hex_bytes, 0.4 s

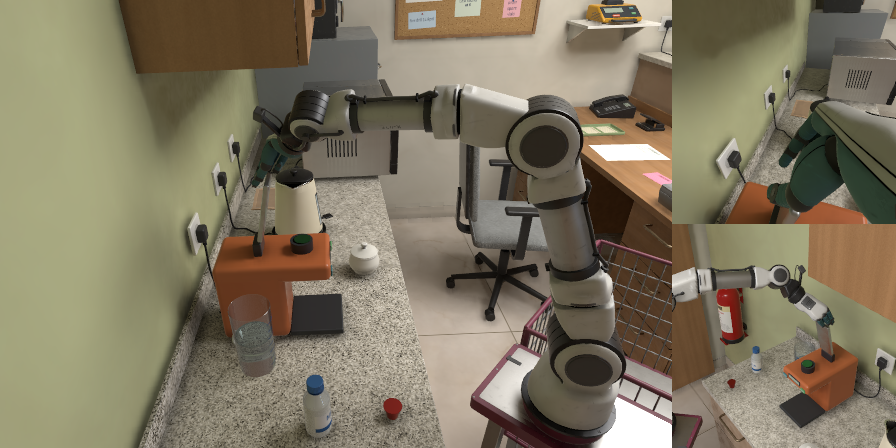R -182 410 914, -56 83 -1, -3 0 100, 12, tips 15 27 124, 15 65 125, 6 44 75, -10 40 66. Camera 812, -2 50 86, 100 3 0

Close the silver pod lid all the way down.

71F7FA7C1800800800E06800800800800800800800800800800800800
